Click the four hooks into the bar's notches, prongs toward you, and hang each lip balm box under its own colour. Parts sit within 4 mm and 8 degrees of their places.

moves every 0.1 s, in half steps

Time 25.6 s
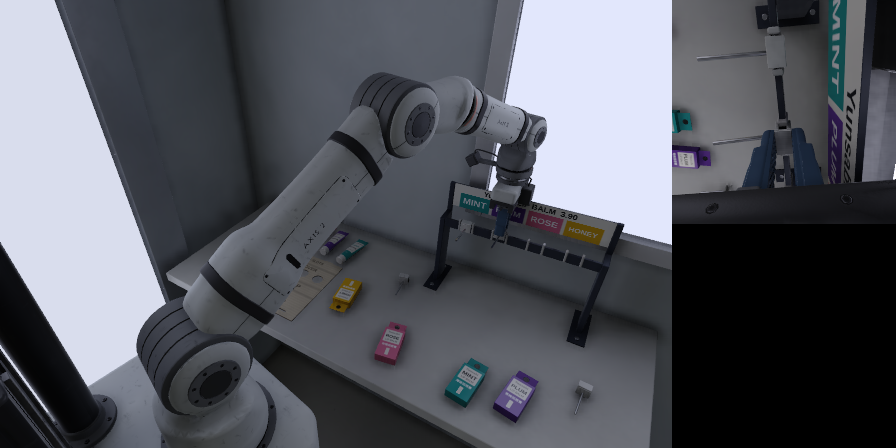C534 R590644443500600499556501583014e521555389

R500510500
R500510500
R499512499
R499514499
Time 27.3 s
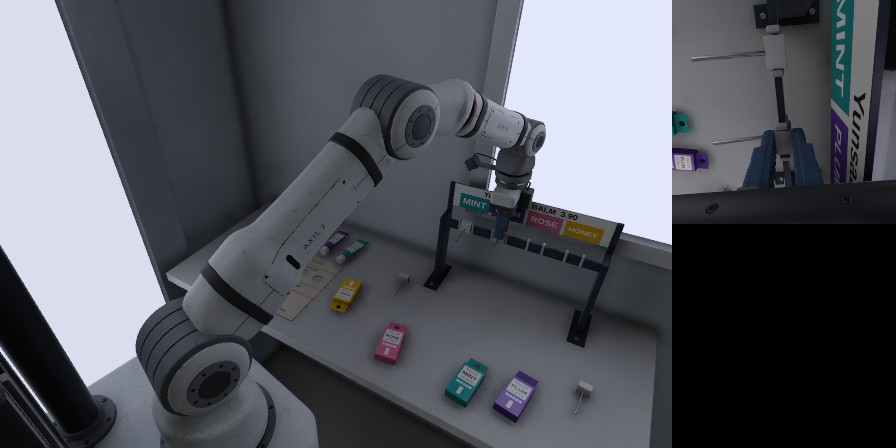C534 R591646443500600500556500583014e521555390

R500496500
hold
hold
hold
R500500500
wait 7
R500500500500500500516
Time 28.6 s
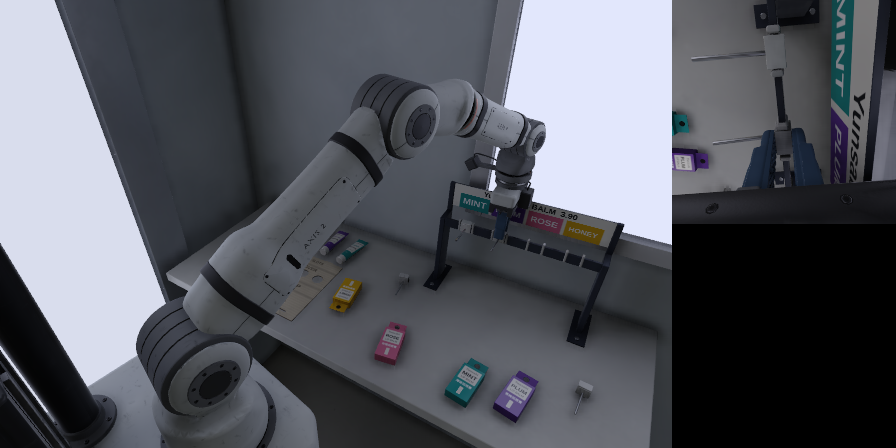C534 R591646443500600500556500583014e521555390

hold
hold
hold
hold
hold
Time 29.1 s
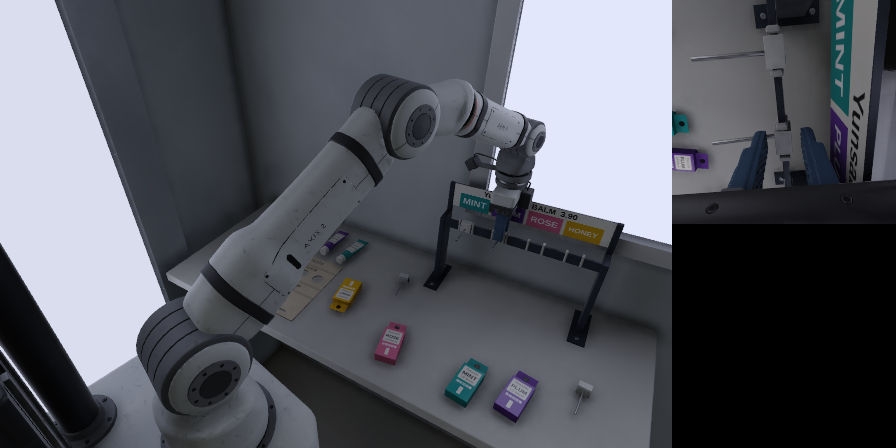C534 R591646443500600500556500583030e521555390

R500478500
R495460497
R473454484499502501500
R446466470
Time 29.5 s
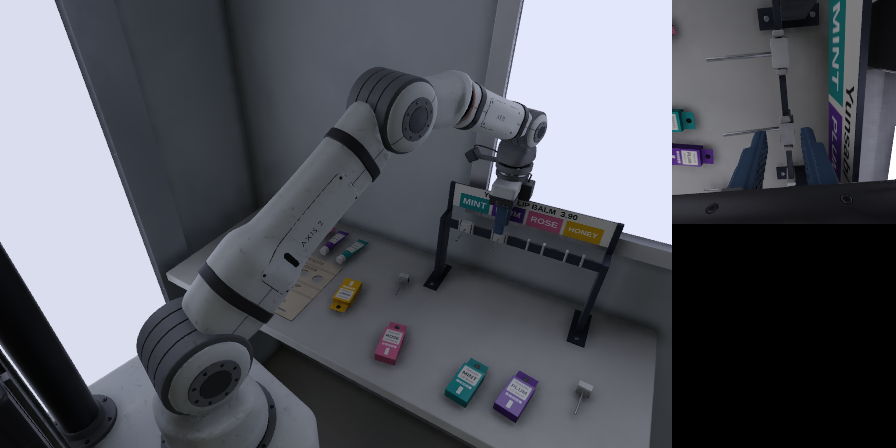C534 R589640442500600500556500583030e519551388

R426480462
R413496457
R404514465
R400530482499496501500
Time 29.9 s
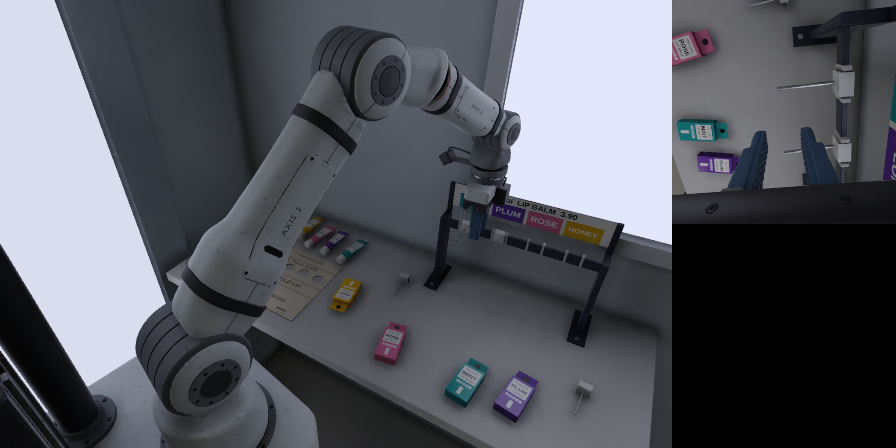C534 R572639434500600499557500582030e508537382

R408546508499492501500
R418560531500490503500
R428568546500490503500
R433572551500490500500
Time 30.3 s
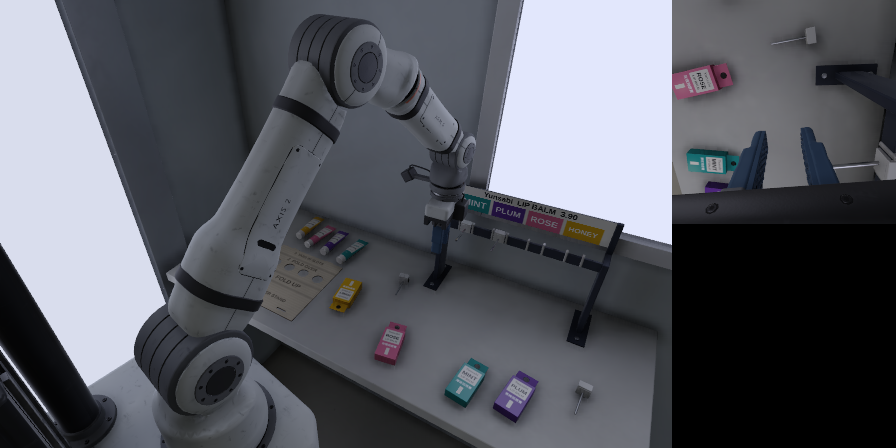C534 R554650439499600499551501586030e502536386

R435572553500490500500
R438572553500490500500
R449576554501490501500
R462582553503490500500
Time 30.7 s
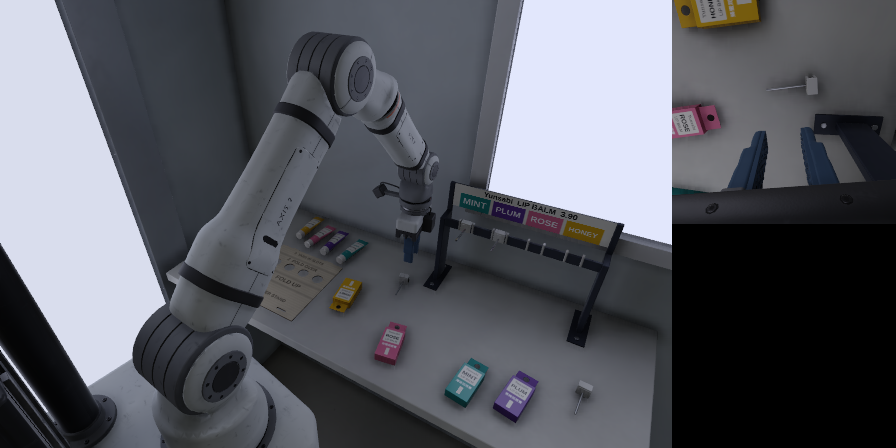C534 R542666451499600499545502589030e500543397

R482586549
R498582542
R510564532
R512544522
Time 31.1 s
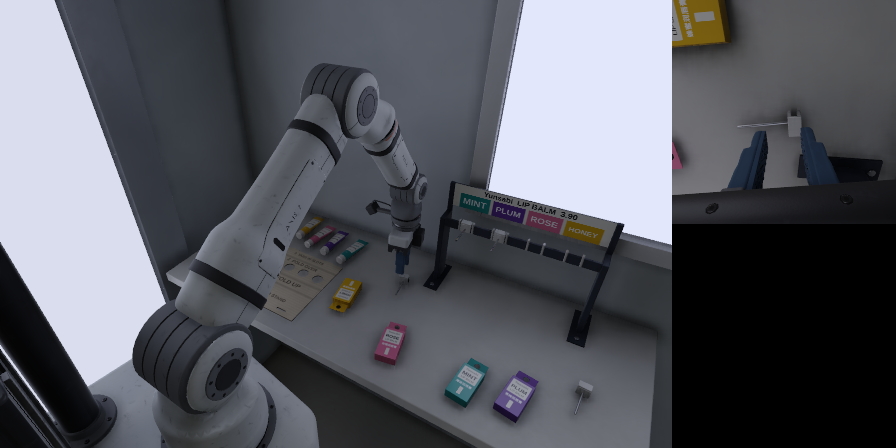C534 R540682459499600499543501590030e503556407

R508522512
hold
hold
hold
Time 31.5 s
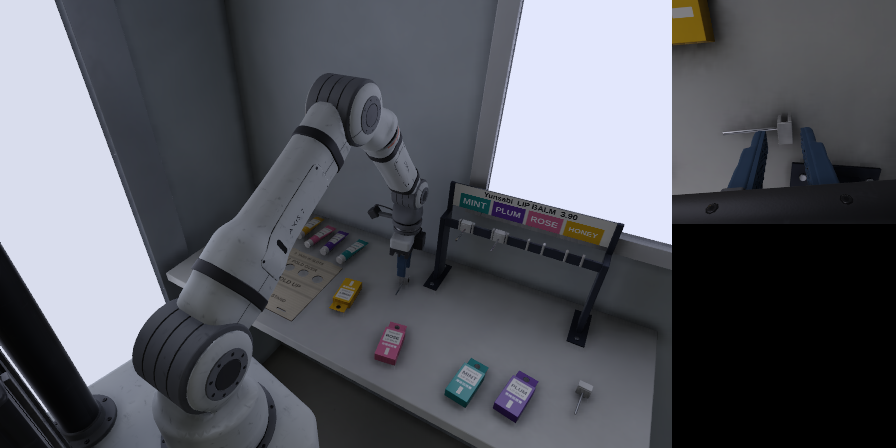C534 R541685461499600500543501590030e504559409

hold
R501512499
R504524499501502499500
R504530499
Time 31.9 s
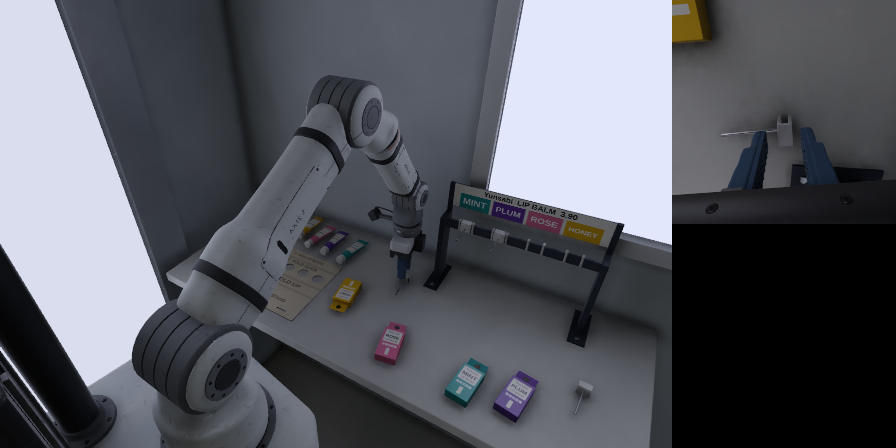C534 R541688461500600500543500590030e505560409

R503526500
R500516500
hold
hold
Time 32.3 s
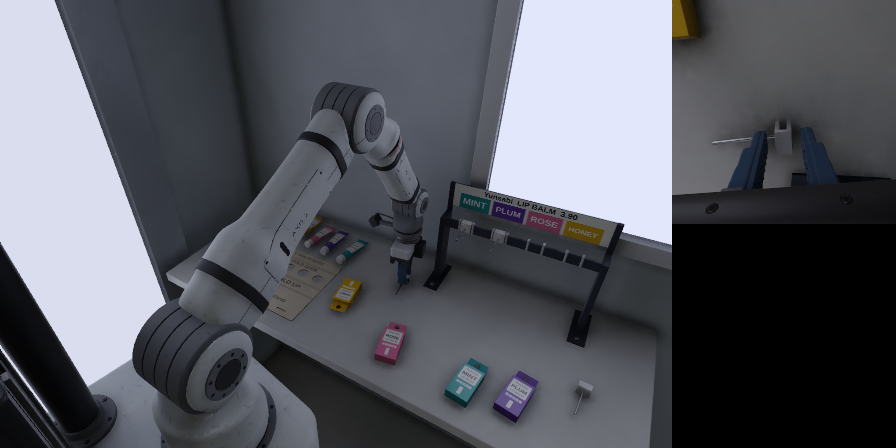C534 R542691461500600500544500590030e506563410

R500498500500500500470
hold
hold
hold
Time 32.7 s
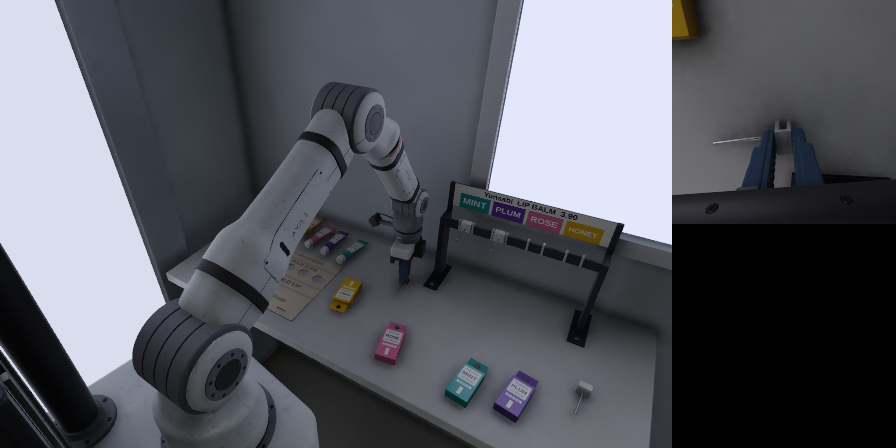C534 R542691461500600500544500590015e506563410

hold
hold
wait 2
R499476499
R497450494
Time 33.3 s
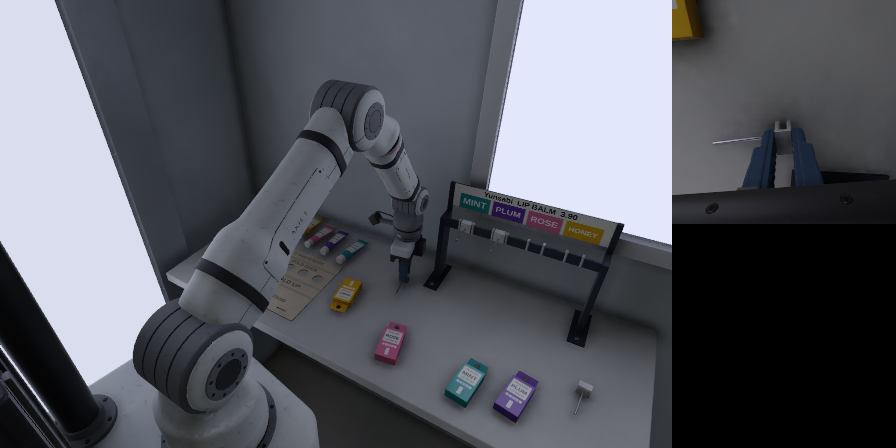C534 R542688461500600500544500590014e505562410

R487426479
R477418462
R468416443
R470420427499502501500
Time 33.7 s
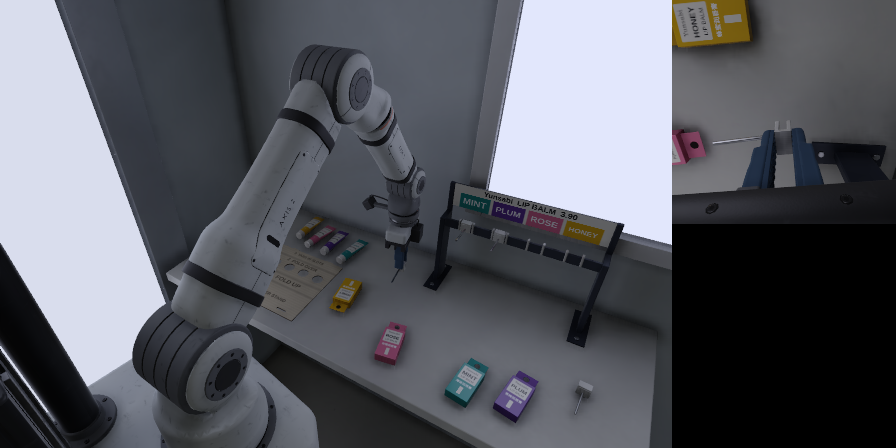C534 R537672452500600501544499590014e500547402

R494424422499504501500
R527426428499506501500
R559432437499508501500
R577436445496508501500
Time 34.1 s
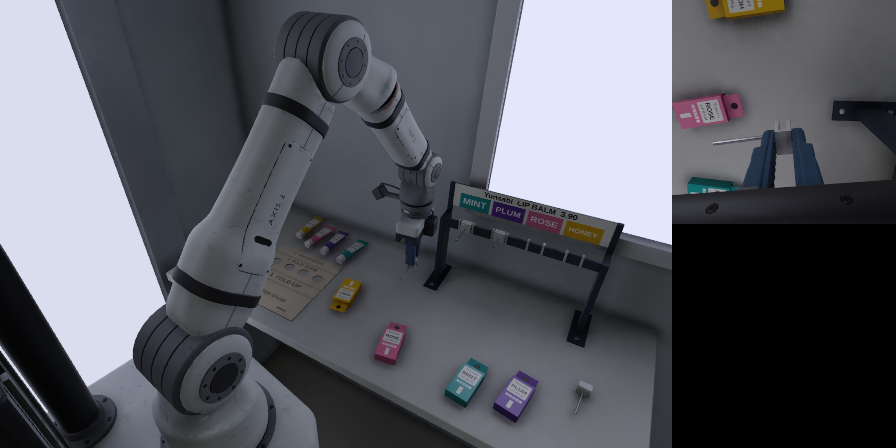C534 R544657438499600500548500588014e498535388

R582440448497508500500
R585438451500508500500
R584438449500508500500
R585440451500508500500
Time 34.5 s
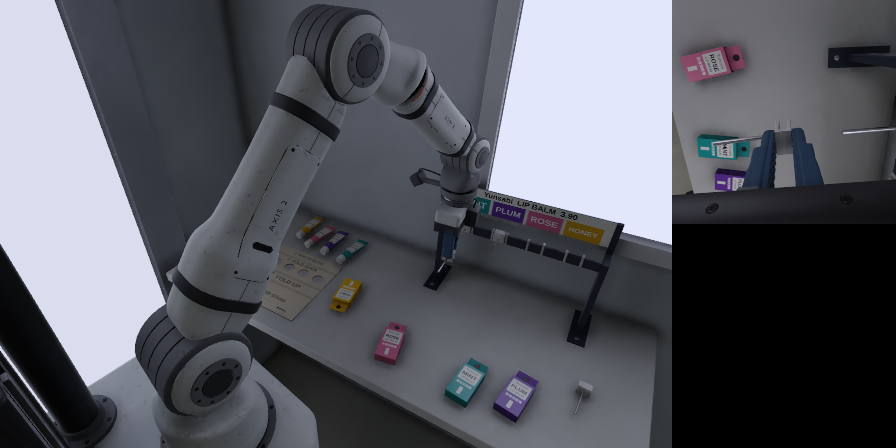C534 R561644427499600500553501585014e502532379

R590444460499508499500
R595450471499506499500
R601464490500504500500
R603480510499502501500
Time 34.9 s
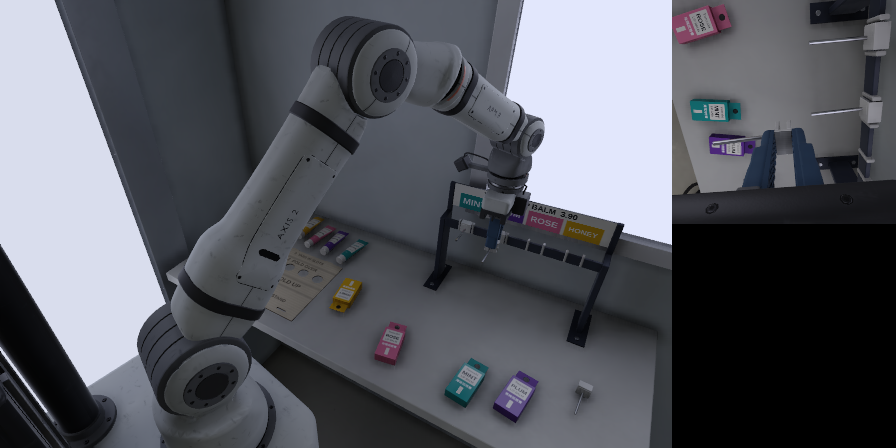C534 R581635422499600500556501583014e510535375

R599494527499502501500
R591502536
R583504539
R575506535502500496500
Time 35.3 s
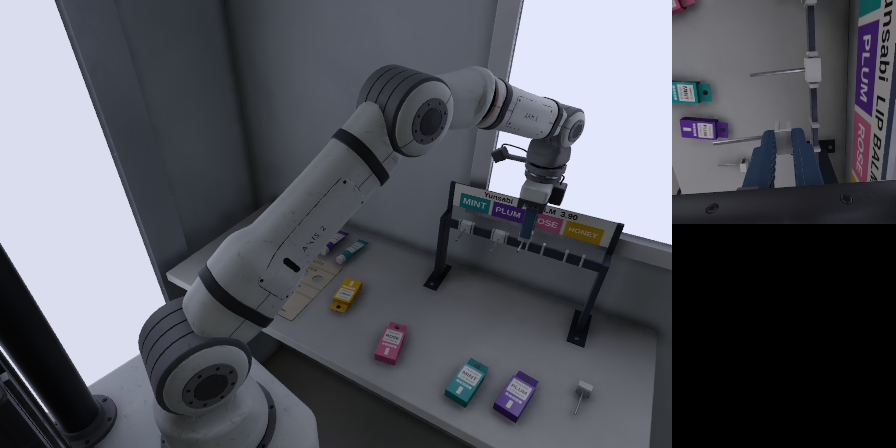C534 R599635429498600499556502583014e523550381

R558512526
R539518516502500496500
R518514508
R505506503501500499500
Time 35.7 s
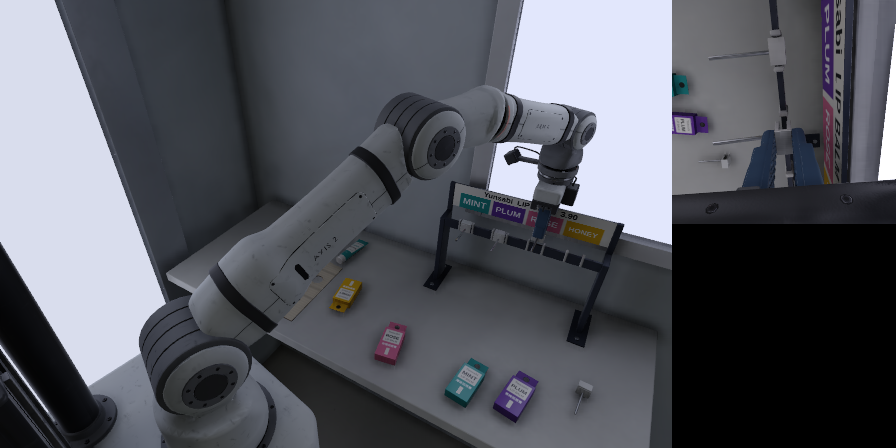C534 R606638432500600499556500583014e528560384

hold
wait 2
R500500500
R500502500
R499508499
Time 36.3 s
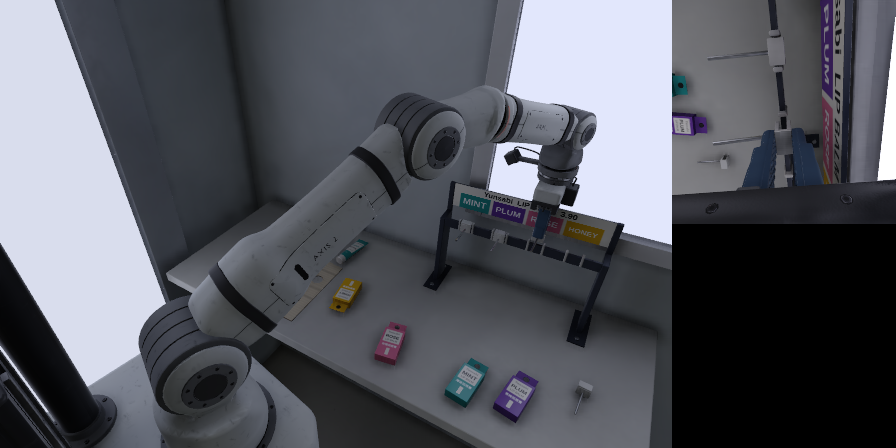C534 R606638432500600500556500583014e529560384

R499510499
R500510500
R500510500
R500512500
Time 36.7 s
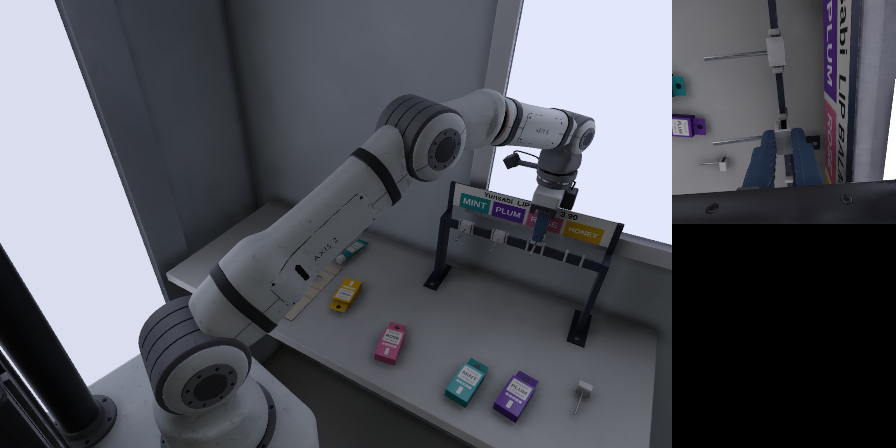C534 R606641432500600500556500583014e529561384

R500512500
R500510500
R499510499
R499510499
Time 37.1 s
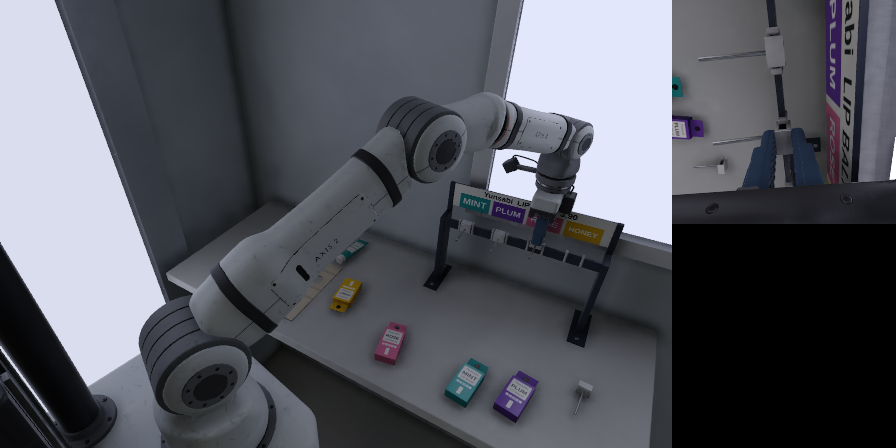C534 R606643432500600500556500583014e529561385

R499512499
R500512500
R500512500
R500510500
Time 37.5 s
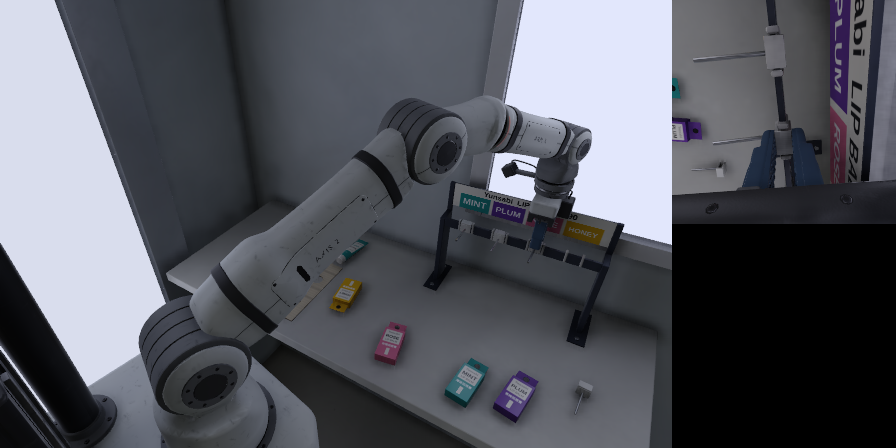C534 R606646432500600500556500583014e530562385

R500510500
R500516500
R500520500
R500524500
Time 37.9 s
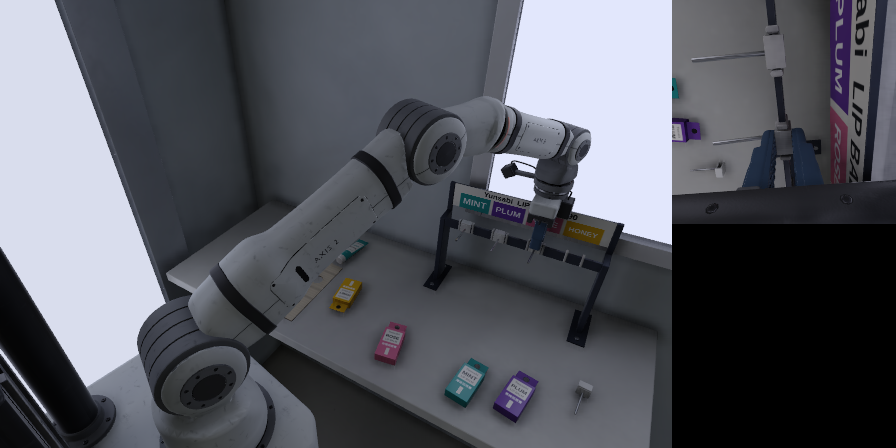C534 R606646432501600500556499583014e530562385

R499530499
R499532499
R499538499
R499542499
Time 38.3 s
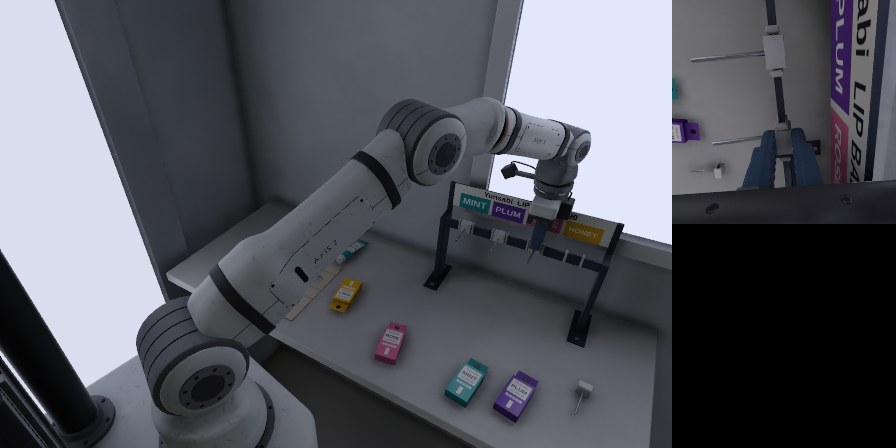C534 R606646432501600501556499583014e530563385

R504504502500500500500
R501504501499500501500
hold
hold
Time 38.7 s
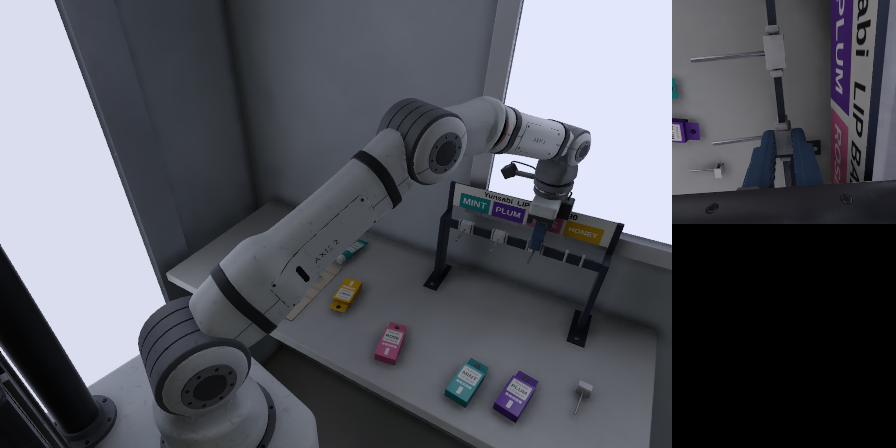C534 R606646432501600501556499583014e530562385

hold
hold
R499500499499500501500
R499498499
R499496499
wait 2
R499496499499500501516
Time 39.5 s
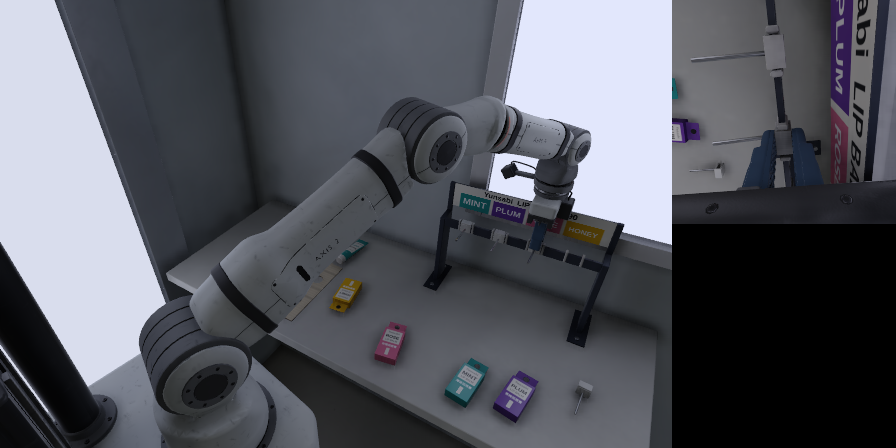C534 R606646432501600500556499583014e529562385

hold
hold
hold
hold
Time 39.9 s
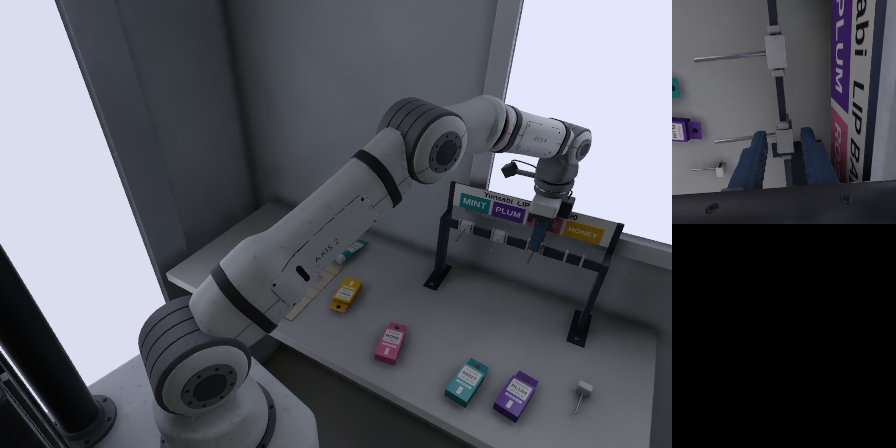C534 R606645432500600500556500583030e529562385

hold
hold
R500500500
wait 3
R500482500
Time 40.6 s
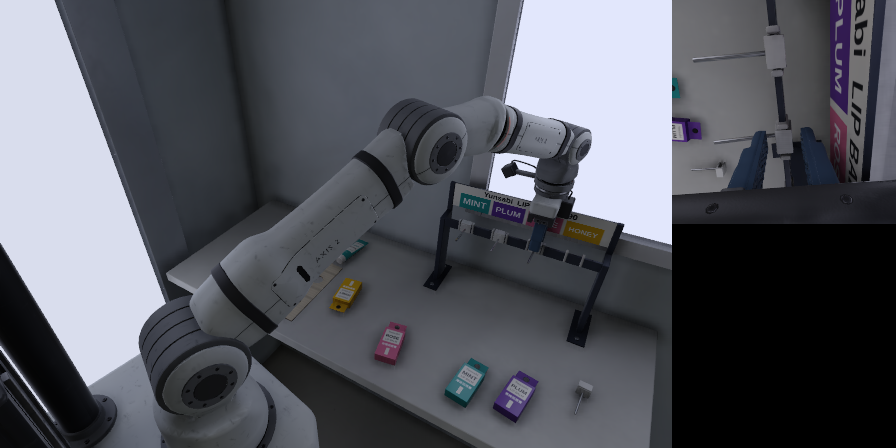C534 R606646432500600500556500583030e530562385

R499466496
R494458473
R488466444499502501500
R483480418499504501500
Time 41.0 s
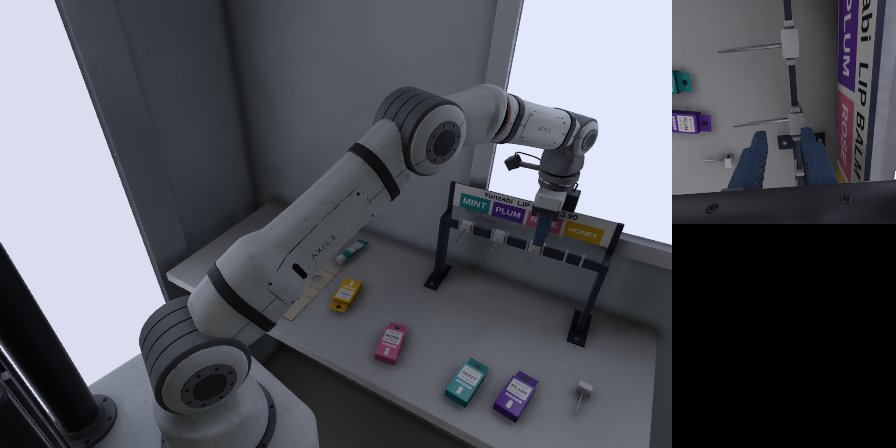C534 R605639427500600500557500582030e527556381

R481496404500506500500
R489514397500506500500
R499528399501506501500
R514546410
